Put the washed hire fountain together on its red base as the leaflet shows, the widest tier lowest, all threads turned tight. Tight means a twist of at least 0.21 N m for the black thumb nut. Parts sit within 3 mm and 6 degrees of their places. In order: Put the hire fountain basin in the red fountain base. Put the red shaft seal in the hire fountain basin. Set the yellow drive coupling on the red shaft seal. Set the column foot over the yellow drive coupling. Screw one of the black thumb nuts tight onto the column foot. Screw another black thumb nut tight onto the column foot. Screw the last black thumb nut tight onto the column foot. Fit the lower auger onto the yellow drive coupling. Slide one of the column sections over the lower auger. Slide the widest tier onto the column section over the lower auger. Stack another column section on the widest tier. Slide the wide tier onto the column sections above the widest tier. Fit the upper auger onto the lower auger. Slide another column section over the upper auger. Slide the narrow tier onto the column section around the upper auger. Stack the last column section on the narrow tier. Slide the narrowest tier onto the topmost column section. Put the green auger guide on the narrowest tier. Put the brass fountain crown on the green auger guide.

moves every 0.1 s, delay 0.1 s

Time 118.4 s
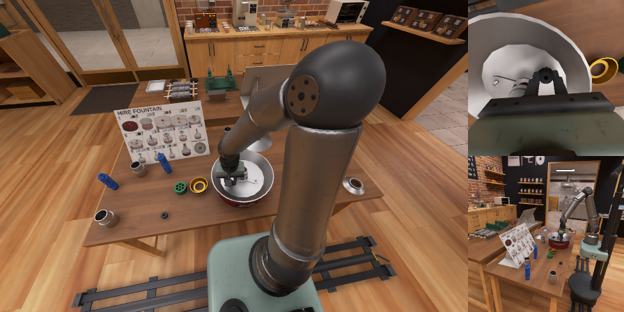C551 R495656337500600499400501505027e527525294

R500501500500555499500
R500501500500556499500
R500501500500556499500
R500500500500556499500
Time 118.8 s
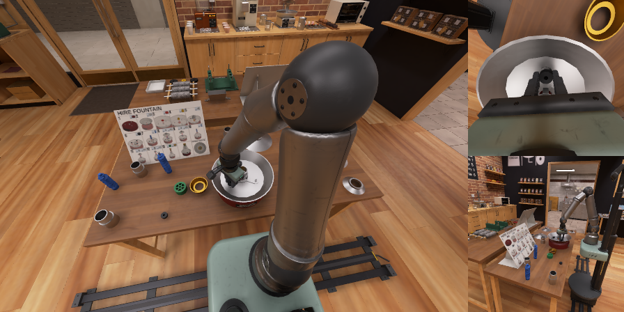C551 R495656337500600499436501577027e524524293

R500500500500556499500
R500500501500555499500
R500500501500555499500
R500500501500555499500
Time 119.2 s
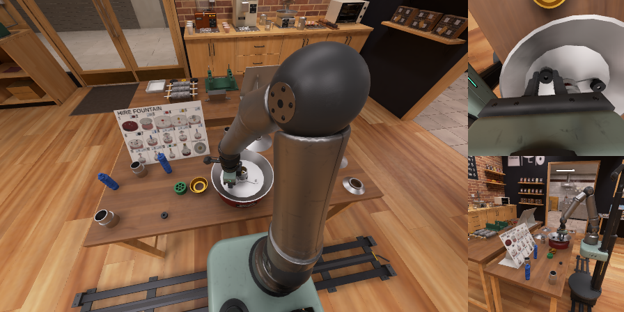C551 R495656336500600499515501599027e521524291

R499500501500555499500
R500500501501555499500
R500500501501555499500
R500500501501555499500
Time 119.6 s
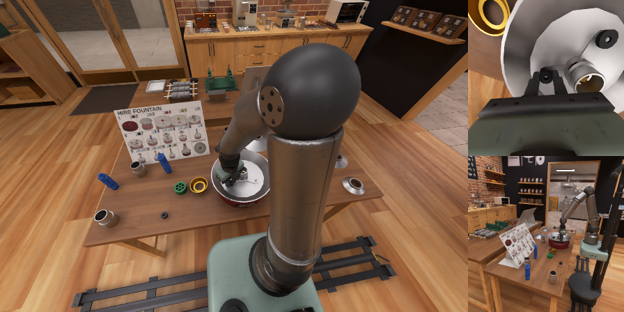C551 R495656336501600499583500556027e518524290

R500500501501555499500
R500500501501555499500
R500500501501556499500
R500500501501555499500
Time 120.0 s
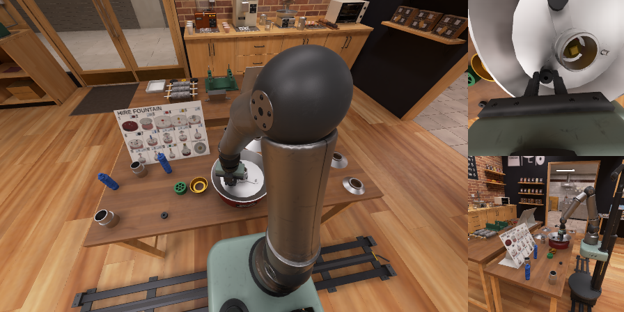C551 R495656336500600499597500476027e516524289

R500500501500555499500
R500500501500555499500
R500500501500555499500
R500500501500555499500
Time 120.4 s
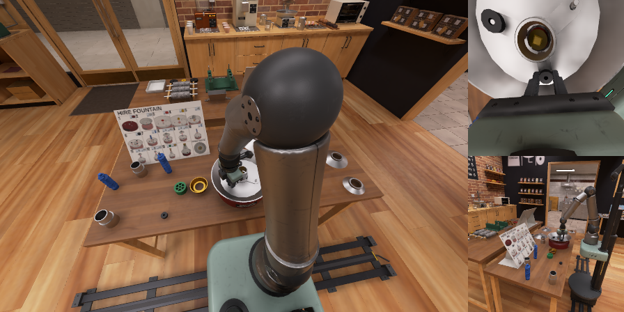C551 R495656336500600499547499412027e513524287

R500500501500555499500e488501495
R500500501500555499500
R500500501500555499500
R500500501501552499500
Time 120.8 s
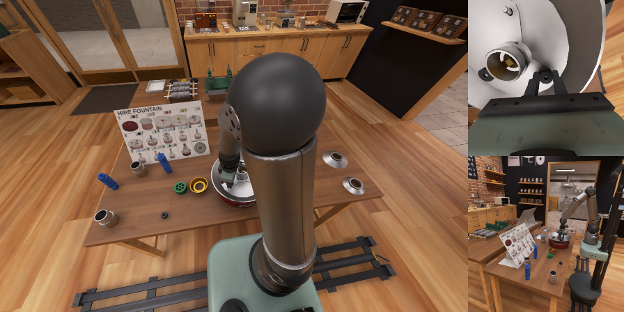C551 R495656336501600499466499406027e509525285

R500500501501532499500
R500500501500511500500
hold
hold
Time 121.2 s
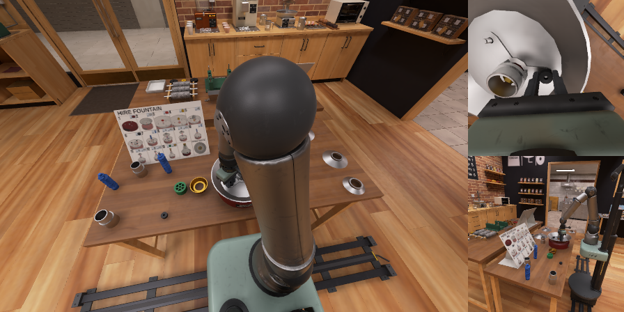C551 R495656337500600499432499426027e506525285

R500500500500499500510
hold
hold
R500500500500500500500
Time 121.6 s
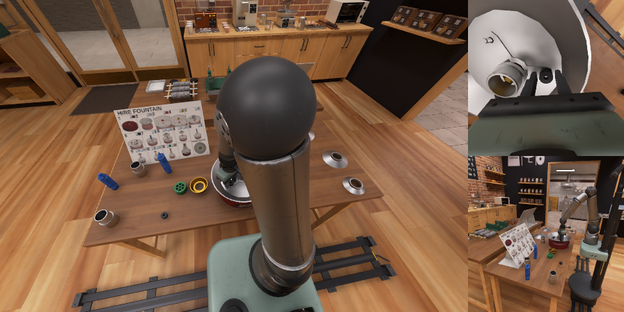C551 R495656337501600499433499426037e506525284

R500500500500496500500
R500500500500477500500
R500500500500457500500
R501500500500447500500
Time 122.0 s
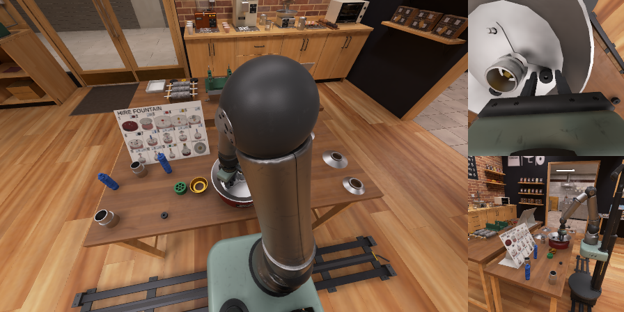C551 R495656337501600499452500412037e507525285

R500500500499445501500
R500500500499446501500
R500500500500446501500
R500500500500445500500
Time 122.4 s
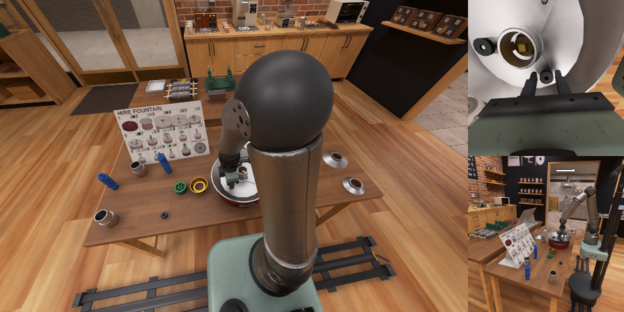C551 R495656337501600499532499405037e511525286

R500500500499445500500
R500500500499446501500
R500500500499446501500
R500500500500445500500
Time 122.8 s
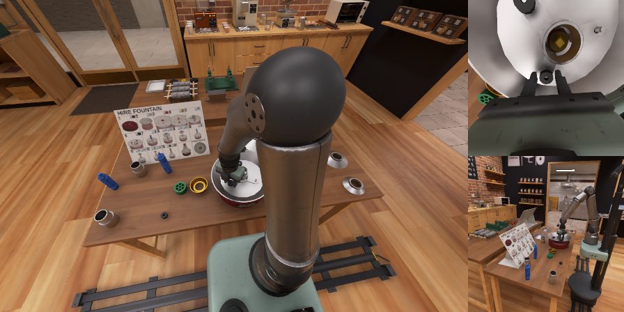C551 R495656337501600499591499459037e514524288

R500500500500445500500
R500500500499446501500
R500500500499446501500
R500500500500445500500
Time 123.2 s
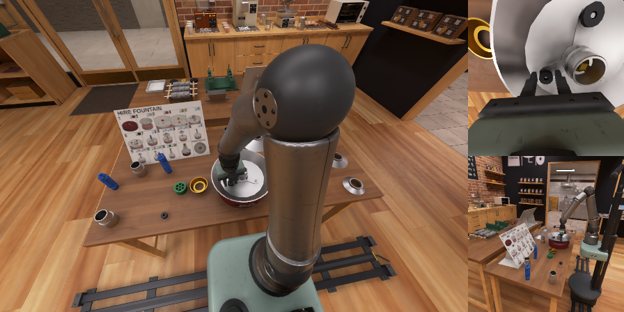C551 R495656337501600499592500540037e517524289

R500500499500445500500
R500500500499446500500
R500500500499446501500
R500500500499445501500
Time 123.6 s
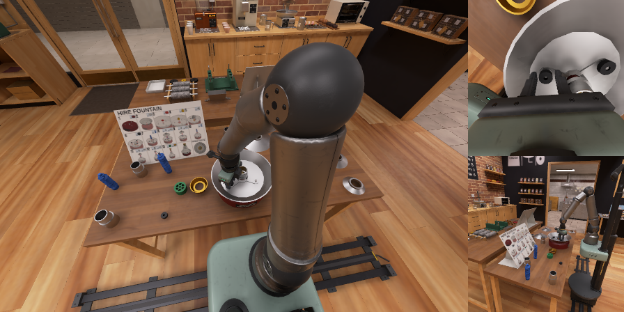C551 R495656337501600499532501595037e520524291

R500500500500445500500
R500500500500445500500
R500500500499445501500
R500500500499446501500
